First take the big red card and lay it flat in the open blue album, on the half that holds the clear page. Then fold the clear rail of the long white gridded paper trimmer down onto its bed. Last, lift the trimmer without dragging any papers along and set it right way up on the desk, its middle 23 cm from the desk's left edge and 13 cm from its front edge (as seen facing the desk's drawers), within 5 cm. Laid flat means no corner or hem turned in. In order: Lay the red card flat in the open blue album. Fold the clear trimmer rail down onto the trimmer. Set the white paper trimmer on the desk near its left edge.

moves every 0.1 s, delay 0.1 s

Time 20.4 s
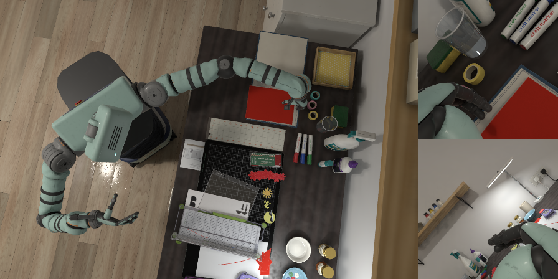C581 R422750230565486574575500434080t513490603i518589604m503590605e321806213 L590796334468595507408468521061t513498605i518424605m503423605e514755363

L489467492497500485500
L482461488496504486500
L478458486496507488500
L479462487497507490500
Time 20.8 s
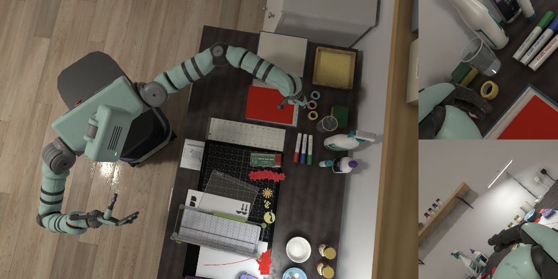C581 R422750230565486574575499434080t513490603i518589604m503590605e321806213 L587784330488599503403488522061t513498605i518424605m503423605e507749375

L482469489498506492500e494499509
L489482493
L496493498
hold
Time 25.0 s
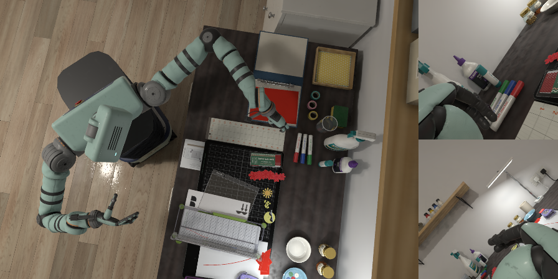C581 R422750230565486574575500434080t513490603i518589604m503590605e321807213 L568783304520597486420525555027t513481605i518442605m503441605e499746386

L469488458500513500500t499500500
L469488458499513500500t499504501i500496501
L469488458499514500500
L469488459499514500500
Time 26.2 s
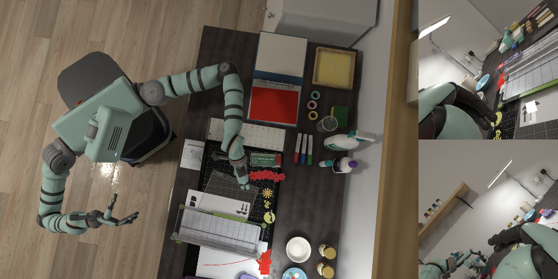C581 R422750229565486574575500434080t513490603i518589604m503590605e321807213 L528774247510596476466527590025t513480605i518442605m503442605e515751355

L469500458498514499500
L469500458498513499500
L469500457498513499500
L470500458498513499500e496507457
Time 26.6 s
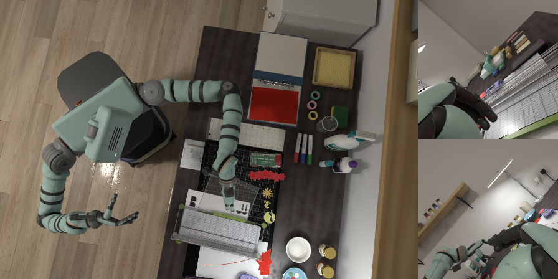C581 R422750229565486574575500434080t513490603i518589604m503590605e321806213 L514774228506596472485528595025t513480605i518442605m503442605e517754337

L470500458498513499500e493507457
L470500458498513499500e489506453
L470500457498513499500
L471500459498513499500
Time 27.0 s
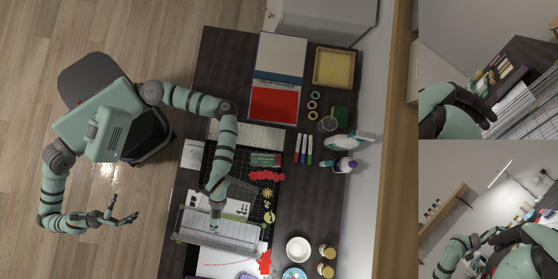C581 R422750229565486574575500434080t513490603i518589604m503590605e321806213 L501775209502595470505530595025t513480605i518442605m503442605e513756318

L475501465498511499500
L480500473498508499500
L486499481498506500500
L491498487499504500500
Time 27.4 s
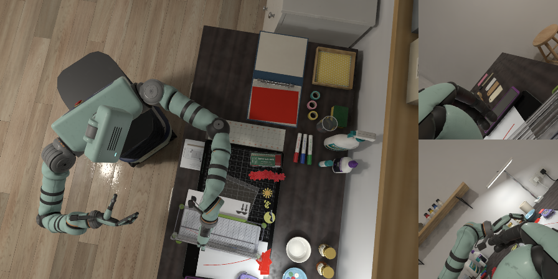C581 R422750229565486574575500434080t513490603i518589604m503590605e321806213 L490776194498595469520531593025t513480605i518442605m503442605e506759301

L495498494
hold
L500499502499500500500
hold
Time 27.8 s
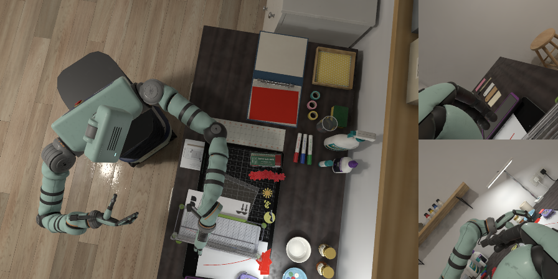C581 R421750229565486574575500434080t513490603i518589604m503590605e321806213 L488776191497595468523532592025t513480605i518442605m503442605e503759297

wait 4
L500498502
hold
hold
L499507499
L498516495
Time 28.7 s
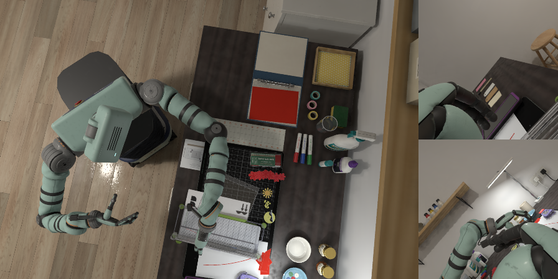C581 R422750229565486574575500434080t513490603i518589604m503590605e321806213 L488776192497595468523532592025t513480605i518442605m503442605e504760298

L498525491
L498530490
L498526492
L498518495
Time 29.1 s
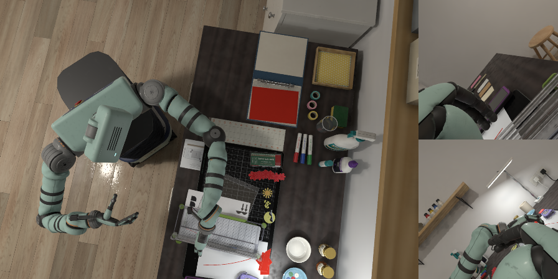C581 R422750229565486574575500434080t513490603i518589604m503590605e321806213 L488788187497595468523532592025t513480605i518442605m503442605e502766295

L500508503
L501500511
L502497514
L502498513e506498508
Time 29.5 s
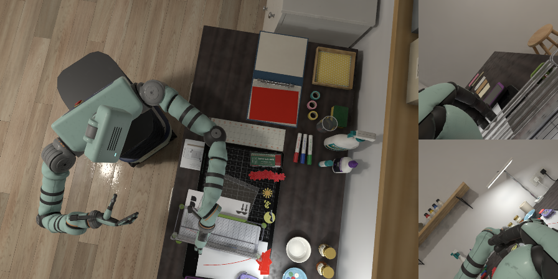C581 R421750229565486574575500434080t513490603i518589604m503590605e321806213 L488791189497595468523532592025t513480605i518442605m503442605e503768296

L502501511
L502502509
L501503508500500500500
L501503507
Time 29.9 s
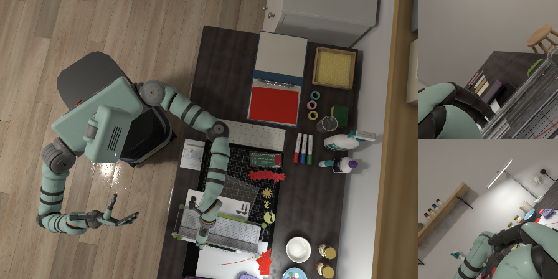C581 R422750229565486574575500434080t513490603i518589604m503590605e321806213 L489792193497595468523532592025t513480605i518441605m503442605e506768300

L501504507
L500505506
L500505505
L500504505
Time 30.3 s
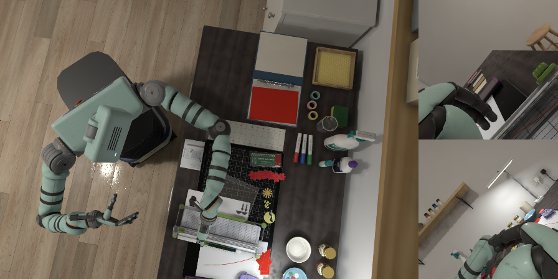C581 R422750229565486574575500434080t513490603i518589604m503590605e321806213 L489795195497595468522532592026t513480605i518441605m503442605e508769302

L500503504
L500502504
L500501504
L500500504
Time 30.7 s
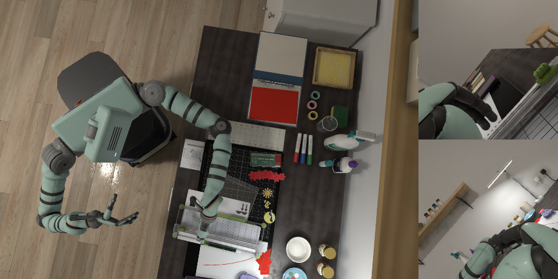C581 R422750229565486574575500434080t513490603i518589604m503590605e321806213 L490797196497595468522532592026t513480605i518441605m503442605e508770304

L500500504
L500499504
L500499504
L500499504
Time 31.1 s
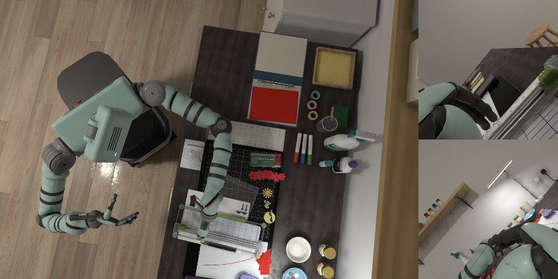C581 R422750229565486574575500434080t513490603i518589604m503590605e321806213 L490798197497595468523532592026t513480605i518441605m503442605e509770305

L501498505
L501497506
L500495507
L500492507
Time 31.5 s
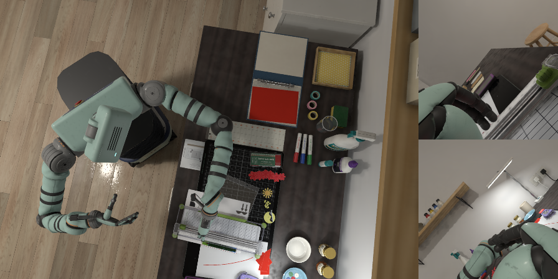C581 R422750229565486574575500434080t513490603i518589604m503590605e321806213 L490798199497595468523532592026t513480605i518441605m503442605e510770307

L501487507
L501484507
L500489505
L500495502
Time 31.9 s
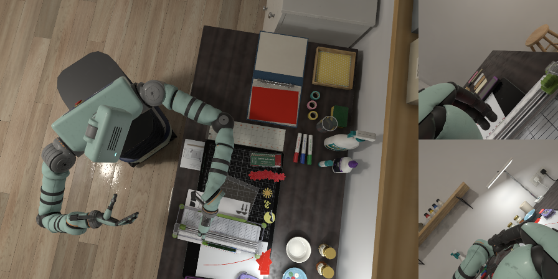C581 R422750229565486574575500434080t513490603i518589604m503590605e321806213 L491793202497595468522532592026t513480605i518441605m503442605e511768309

hold
hold
R503501498497501503500t500502501i500498501m500497500 L505496503500497500500t500502500i500498500m500498500
R507504494494501506500t500508501i500492501m500492500 L512495505501494500500t500508500i500492500m500492500
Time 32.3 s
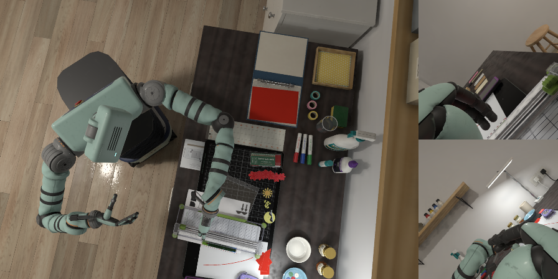C581 R422750229566486574575500434080t513490603i518589604m503590605e321806213 L491792202497595468522532592026t513480605i518441605m503442605e511768309

R510507491491502510500t500511501i500489501m500488500 L519494507502492501500t500511500i500489500m500489500
R513509488489503513500t500512500i500488500m500488500 L524493509502490501500
R514509487488503513500t500509500 L525492510502489501500
R513510487487503513500t500511501i500494501 L525492509502488501500
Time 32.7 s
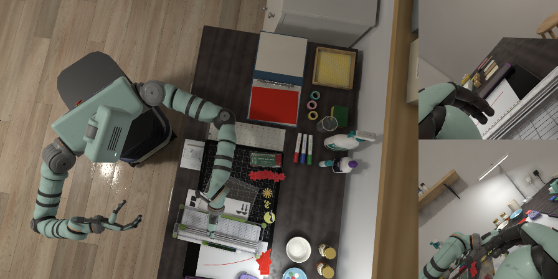C581 R427755224568508573573502431062t513502604i518576605m503577605e320798209 L500790205500595470509530595046t512490605i518431605m503431605e512765312

R513510487487503514500t500503500i500498500 L526492509502488501500
R514510487488503514500t500506500i500497500m500498500 L525492509503489501500
R514510487488503514500t501518497i500489499m500494499 L525493509502489501500
R514510487488503514500t500499500i500500499m500499500 L525495508502489501500
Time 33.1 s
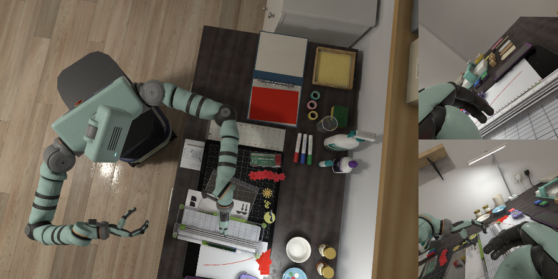C581 R433761218566534566570504428050t513509605i518572606m503574605e323785205 L512787208503597474492526596048t512491605i518430605m503430605e513762315

R514510487487503513500i500501500m500498500 L525496507502489501500e499494498
R514510488487503513500 L524496506502488501500
R514510488488504514500 L523498505502488500500
R515510488488504514500 L523501504503489500500
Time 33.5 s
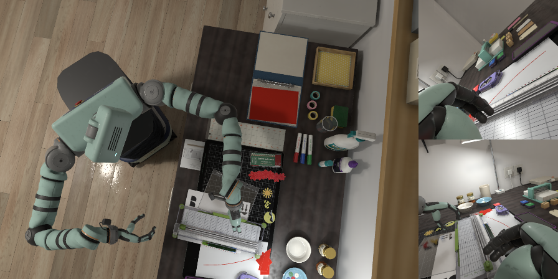C581 R439768211559559555566505425050t513508605i518571605m503571605e330775202 L523787211505597478475523594048t512491605i518430605m503430605e513760316

R515510488487503513500 L522503502503489501500
R515511488487503513500 L522504501502488501500
R515511488488503513500 L521505501502488500500
R515511488488503513500 L521507500502489500500
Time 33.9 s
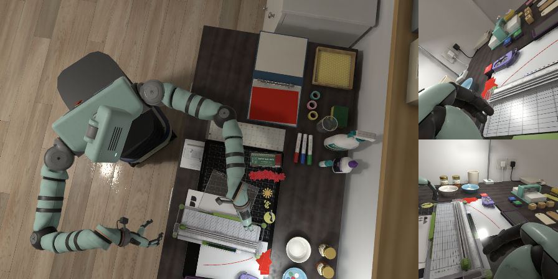C581 R446774204547578540561504421050t513507605i518571605m503571605e340767200 L534789211507598483458519589048t512491605i518430605m503430605e512759314

R515512489487503514500 L520507500501489501500
R516513490487503514500 L519506500502489501500
R515515491487503513500 L517505500502490500500
R514517492487503513500 L513504500501492500500
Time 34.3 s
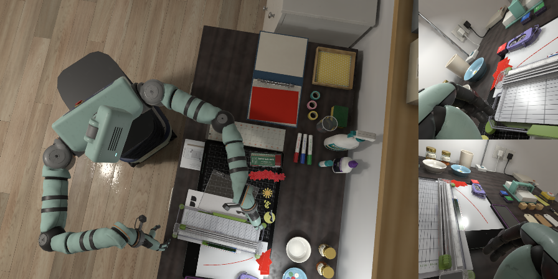C581 R452780198530593523557502418051t513507605i518571605m503571605e352760200 L543793211508599487444515582048t512491605i518430605m503430605e510760309

R514519493488503513500 L509502500501495500500
R514520493488502513500 L506500501501496499500
R512518495489502511500 L502500501500498499500
R509515497491502508500
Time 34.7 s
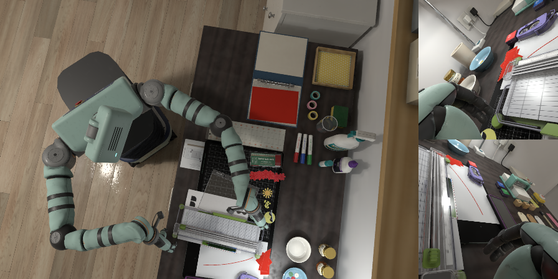C581 R458790194511599506554499416051t513507605i518571605m503571605e364756203 L547794210509599489438514577048t512491605i518430605m503430605e509761305

R506511499494501506500
R504507499496501504500
hold
R500500500499500501500
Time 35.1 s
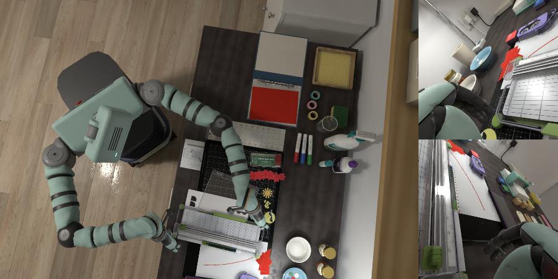C581 R460794192503600497552496415051t513507605i518571605m503571605e371755205 L547794210509599489438514577048t512491605i518430605m503430605e509761305

R499499501
hold
hold
hold
R499498501 L497498501
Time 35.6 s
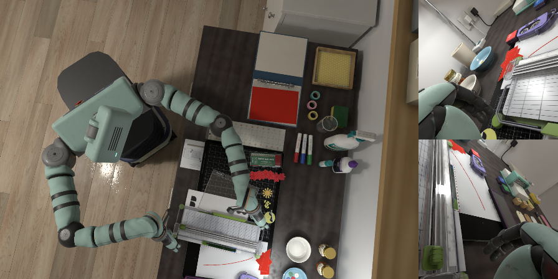C581 R460794192502600497553496415051t513507605i518571605m503571605e372755205 L547794210509599489438514577048t512491605i518430605m503430605e509761305

R498497501 L497498500
hold
hold
hold
R499505501
